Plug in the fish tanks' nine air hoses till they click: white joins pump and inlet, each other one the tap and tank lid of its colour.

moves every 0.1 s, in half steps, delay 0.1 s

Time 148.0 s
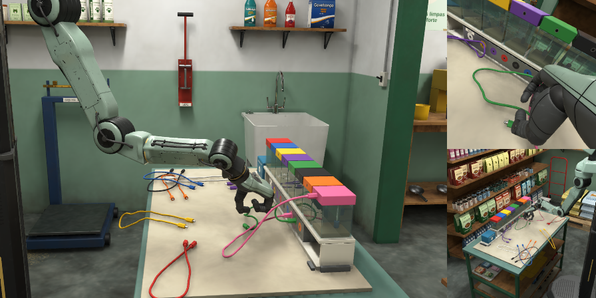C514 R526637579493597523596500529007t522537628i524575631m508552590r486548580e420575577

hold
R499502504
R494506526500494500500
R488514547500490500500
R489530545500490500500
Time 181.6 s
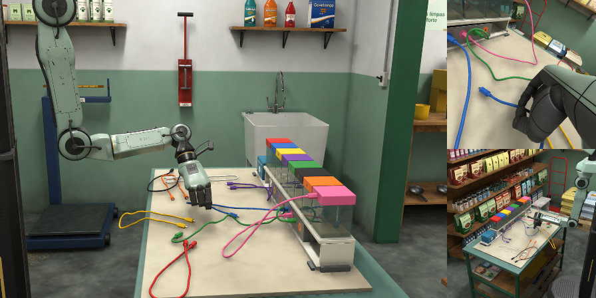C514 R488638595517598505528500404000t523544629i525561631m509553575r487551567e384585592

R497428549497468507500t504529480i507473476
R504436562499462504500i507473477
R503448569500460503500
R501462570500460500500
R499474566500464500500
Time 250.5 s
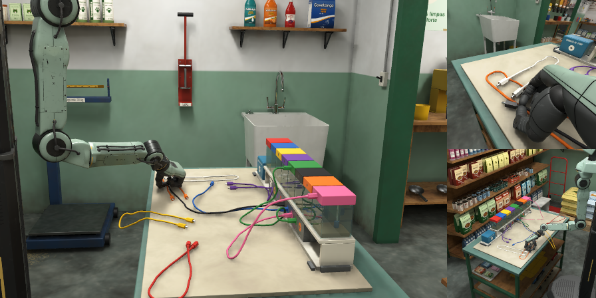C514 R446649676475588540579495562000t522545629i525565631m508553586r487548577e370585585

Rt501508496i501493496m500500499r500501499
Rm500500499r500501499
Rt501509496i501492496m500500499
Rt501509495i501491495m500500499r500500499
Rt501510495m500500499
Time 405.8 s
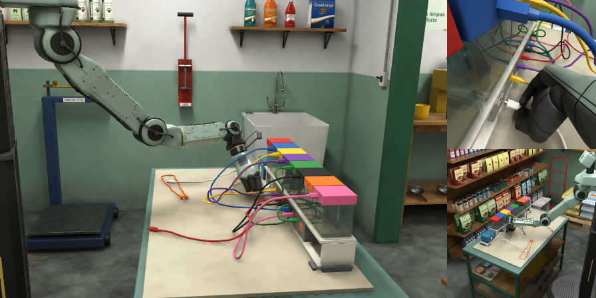C514 R539644651539591512507510401000t518545628i525563632m509553579r486550570e438582628

R504496501
R506498499t505514493i503486491m500500498r500501499
R507498501r500500499
R506498502t505515492i503485490m500500498r500500499
R504498501t506515492r500500499
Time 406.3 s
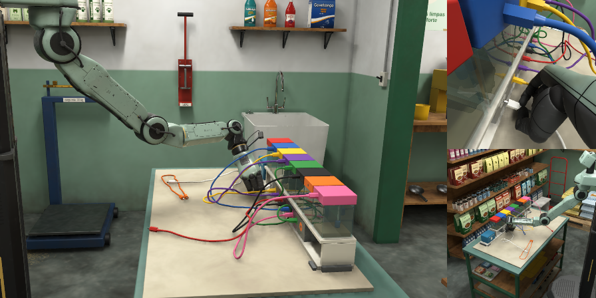C514 R540644651539591512506510401000t519545629i525563632m509553577r486551569e439580629

R504498501t506516492
Ri503484489
R504496501t506517491m500500501
Ri503483488m500500502r500500501
Rt506518490
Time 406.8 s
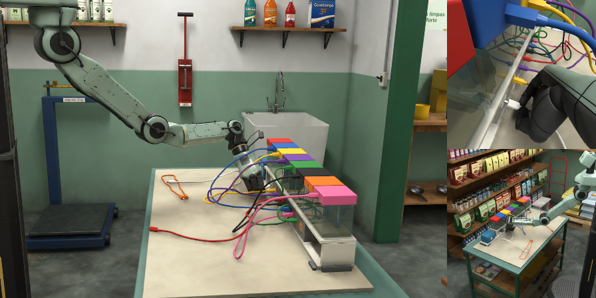C514 R540644651539591512506510401000t518545629i525563632m509554577r486551568e439580629

Ri504482487m500500502r500499502
R505494504
R506490505t506519489i504481486
R506486505
R508482506t507520489
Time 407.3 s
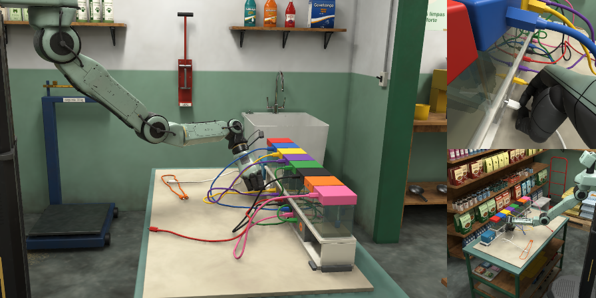C514 R540643651539591512506510401000t518545628i525563632m509553579r486550570e440580629

R508482506t507521488i505480485
R509482507i505479485
R512482507t507521487i505478484
R514484508t507522486i505478483r500500499
R513488506t507523486i505477483m500500499
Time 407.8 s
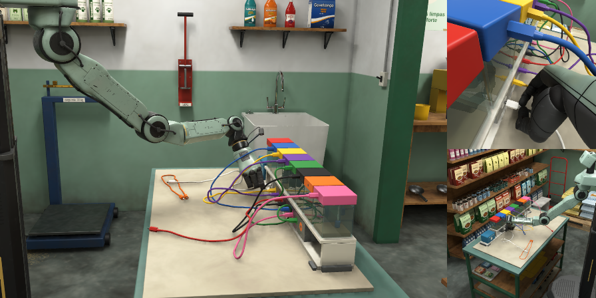C514 R540640652539591512506510401000t518546629i525564632m509553579r486550570e440579630

Ri505477482r500501499
Rt508524485i506476482
Ri506476481
Rt508525484i506475480
hold
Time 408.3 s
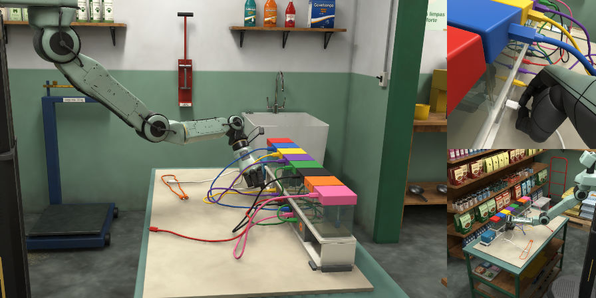C514 R540640652539592512506510401000t518546629i525564632m509553578r486551569e440579630

Rt508526483m500500499r500500499
Ri506474479
hold
Rt508527482i506473478
hold
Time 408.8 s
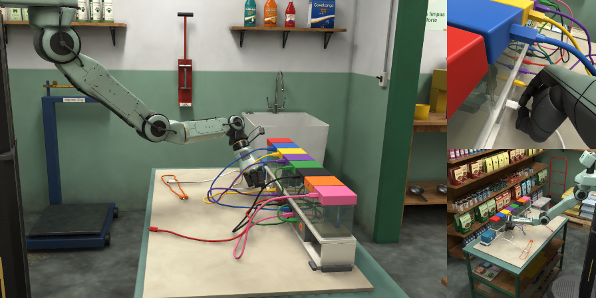C514 R541640652539592512506510401000t518546629i525564632m509553577r486551568e440579630

Rt509528481i507472477m500500499
Rt509528480i507472476
Rr500501499
hold
hold
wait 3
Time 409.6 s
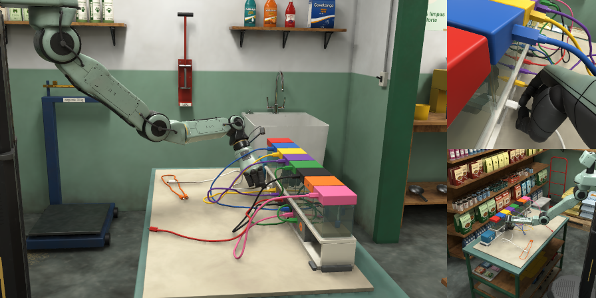C514 R541640652539591512506510401000t518546629i525564632m509553576r486552567e441578630

hold
hold
R505492504
R503490505
hold
R506488505
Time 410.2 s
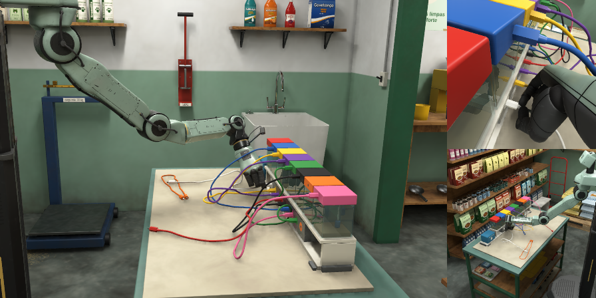C514 R541640652539592512506510401000t518546629i525564632m509553576r486552567e441578630

R521482509
R536476513
R540474514
R536476513t509528480
R521484506i508470475
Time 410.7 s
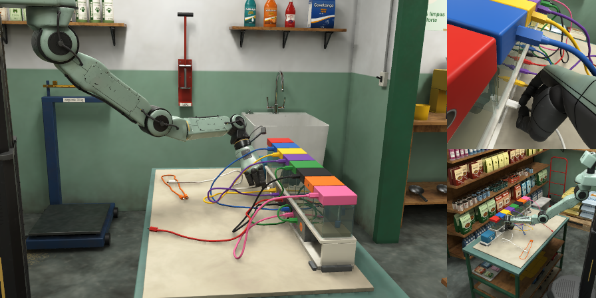C514 R541639653537592511505509401000t518548629i524565633m509553576r486552567e443575632

R507488503
R504490501
R506490502
hold
hold
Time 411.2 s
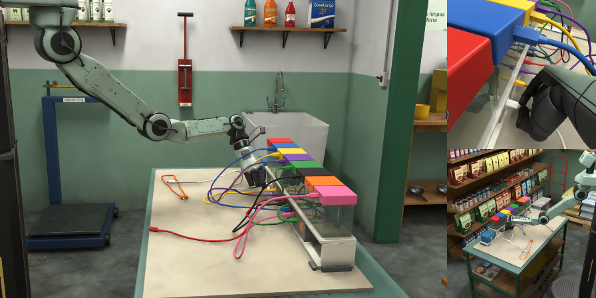C514 R541639653539592512506510401000t518548629i524565633m509553576r486552567e441578631

R504494501t509525482i507473478r500499501
R501500498t506513491i503485488m499499505r500498505
Rt505497498i501502496m499499511r500499506
R500498500t504492500i499508498m499501509r501497509
R497492500t503492500i498509498m500500507r500498508
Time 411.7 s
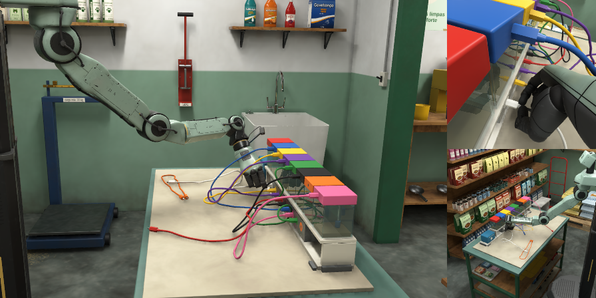C514 R541640653539591512506510401000t521546628i526566630m508552584r486550573e441578630

R490492500i498507501m500500504
R485486503t500498500i499502500m500500502r500500502
R480480512m500500501
R466476539500494500500i500499500
R453476565497484500500
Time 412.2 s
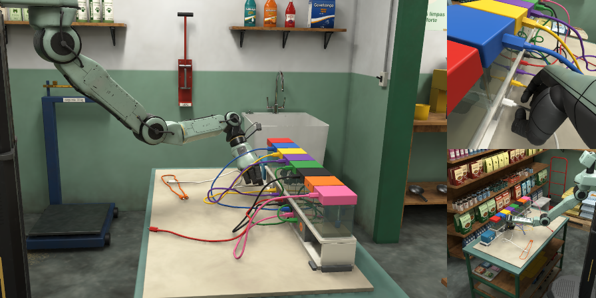C514 R537635655540591512507510401005t523539628i524574630m508553589r487548580e438581630

R448478561497470500500
R451478548498458499500
R453480537498452499500
R456480529500444497500
R457482525500436497500
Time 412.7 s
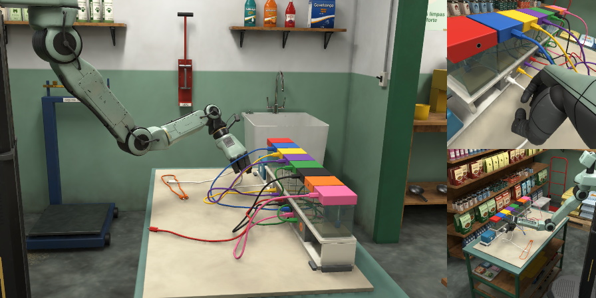C514 R523629670534591524542508409005t523539628i524574630m508552590r487548580e424591629

R455482521498432496500
R455484518498428496500
R455486515501426496500
R453488514501428496500
R453490514502428497500
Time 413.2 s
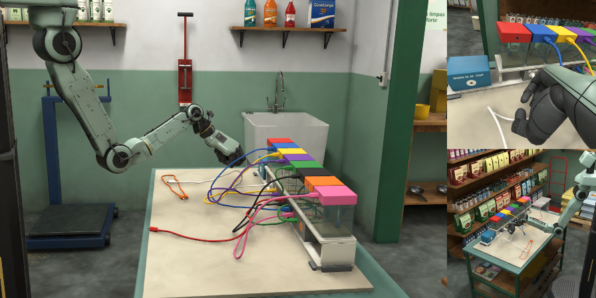C514 R510625676515591539590504456005t523539628i524574630m508552590r487548580e410603615

R456494513502428497500
R457496512502430497500
R458500510504430498500
R464502510504430498500
R468506508504430498500
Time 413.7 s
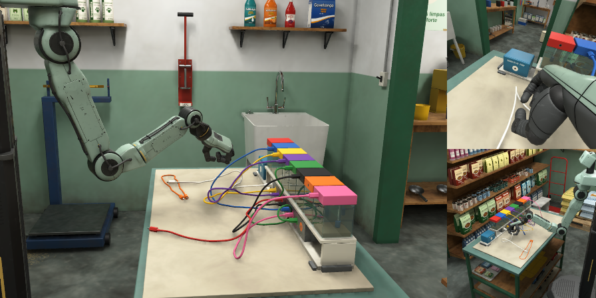C514 R496623680490590542598501522005t523539628i524574630m508552590r487548580e404606606

R468508508504428501500
R467510509504426501500
R464514510504422501500
R461518510506418502500
R460524509506416502500
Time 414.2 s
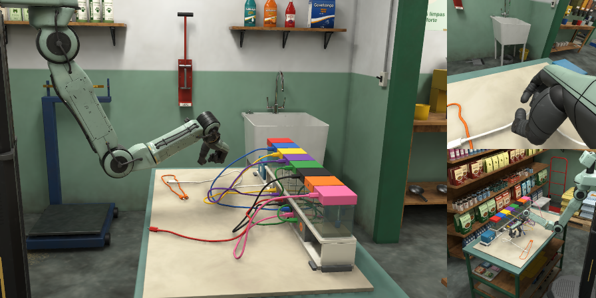C514 R485626682465590528559498581005t523539628i524574630m508552590r487548580e413603606

R457534509505418504500
R455550505503426502500
R458562502503438502500
R468552498502460504500
R484532497500482503500
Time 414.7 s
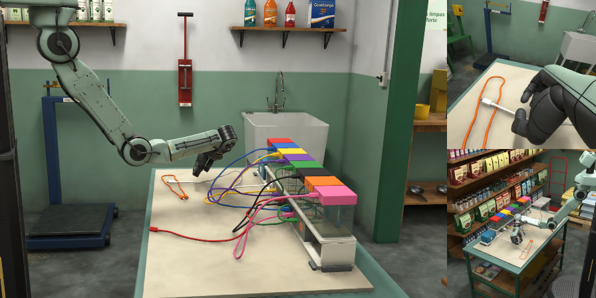C514 R473639682453588503495494600005t523539628i524574630m508552590r487548580e427595613

R494516498
hold
hold
hold
R475502506498498499500
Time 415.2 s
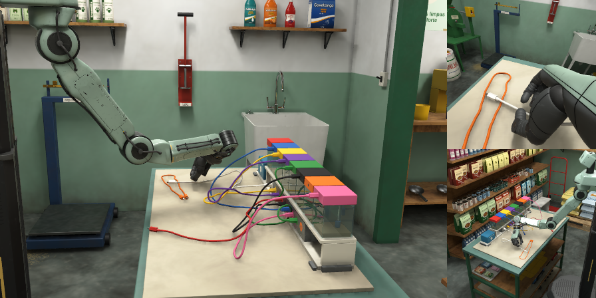C514 R471642682453588501491494599005t523539628i524574630m508552590r487548580e428594614

R448504510498494499500
R439508512500494500500
R442512512500494500500
R457520509
R472522506500498500500
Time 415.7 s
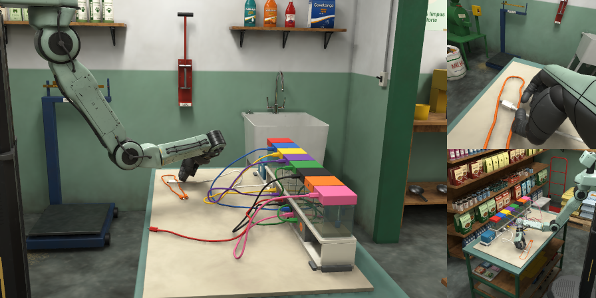C514 R458644684454589498486495599005t523539628i524574630m508552590r487548580e420599614

R488524503
R497524500
R498514499
R500504500
Rt499501500i500498499m500500499
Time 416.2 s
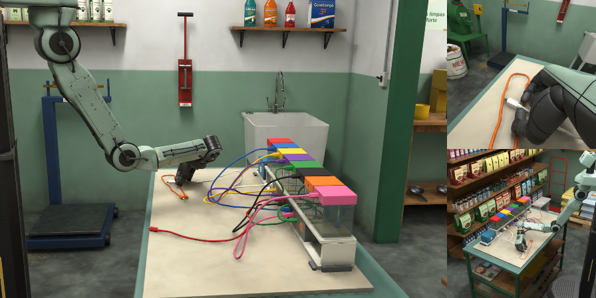C514 R456649685454589497485495599005t523539628i524574630m508552590r487548580e417600613

Rt500505498i501495498m500500497r500500497
Rt501510496i502490496m500500496r500500496
Rt502518491i504483491m500500496
Rt503526485i504479486m500500496r500500496
Rt503524486i502481488m500500496
Rt503521489i501486493m500500496r500500497
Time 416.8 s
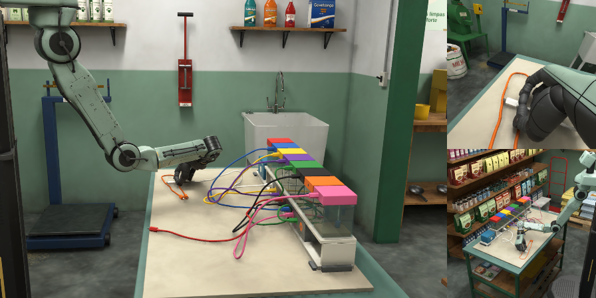C514 R456649685454589497485495599000t523548625i528562625m508552583r487548574e417600613

Rt503519490i502486493m500500496r500501497
Rt503517491i502487494m500500497r500501497
Rt503515492i502488494m500501498r500501498
Rt503513493i502490495m500501500r500501499
Rt502511495i501492497m500500501r500501501
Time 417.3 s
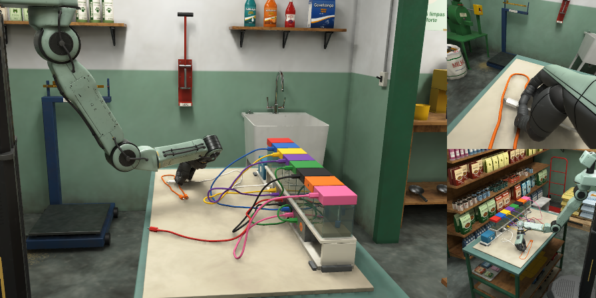C514 R456649685454589498485495599000t522549627i526562627m508553578r487550570e417600613

Rt502508496i501495498m500500502r500500502
R498508499i501494498m500500503r500500502
Rt502508497i500495499r500500502
Rt502508496i500495498
Rt502509496i501494498m500499501
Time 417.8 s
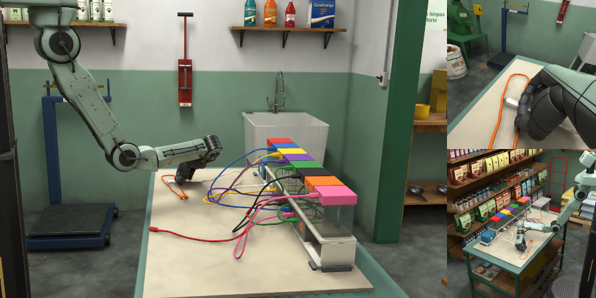C514 R456649685454589498485495599000t522548628i526562628m508553582r487550573e417600613

Ri501493497
Rt502510495
R496500499t502511495i501492497
R498490499t502509495i501494497
R498474499i500493497
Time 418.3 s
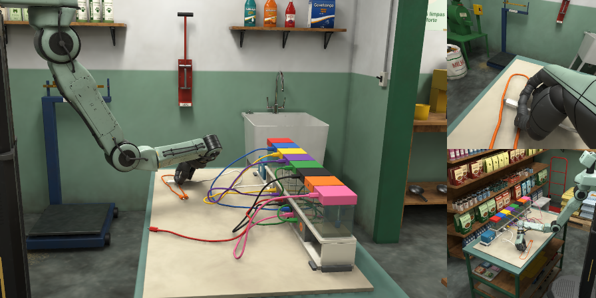C514 R455648685454589498486495599000t522549628i528562629m508552582r487550573e417600613

R500458500t502509495
R500454500t502510495i500492496
R500458500
R500476500t503511494i501491495
Rt503512493i501490494
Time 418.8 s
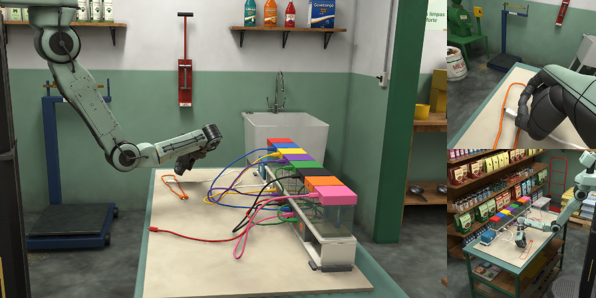C514 R455638685454589498486495599000t521550628i527562629m508552582r487550573e417600613

Ri500490494m500500499
Rt502508496i499494497m500500496r500501497
Rt502503498i500498499
R503500500t502500499i500501500
R514504498t501497499i499504500m500500502r500499501
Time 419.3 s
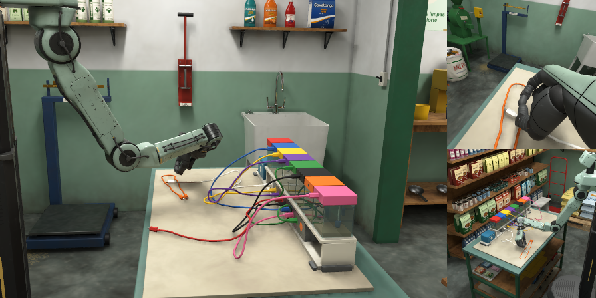C514 R455638685454589498485495599000t521549628i526562630m508552579r487551570e417600613

R528508497t501493500i499508501m500500507r500498506
R535510495500500503500t500490500i498511501m500499509r500497508
R533510493t500492501m500501508r500499507
R521506496t500496501m500501504
Ri500501500
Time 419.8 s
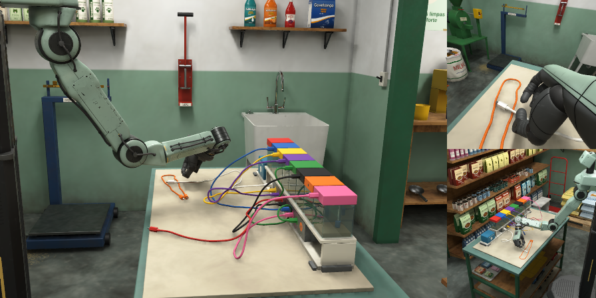C514 R463640684452588498485495599006t522539628i524574631m508552589r487548579e423597615

Ri500499500
Rt500501500
hold
R500500500
R497500500
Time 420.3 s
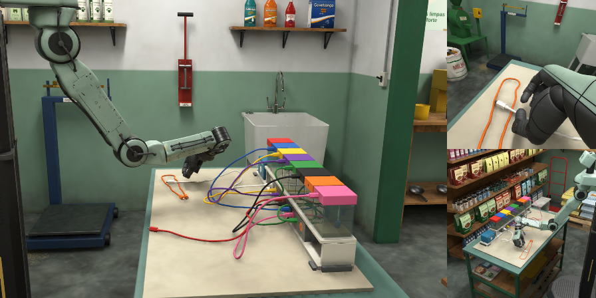C514 R463640684453588498485495599005t522539629i524574631m508553589r487549579e424597615

R478506502
R461516504501502498500
R458528505
R468536505500502500500
R483540502
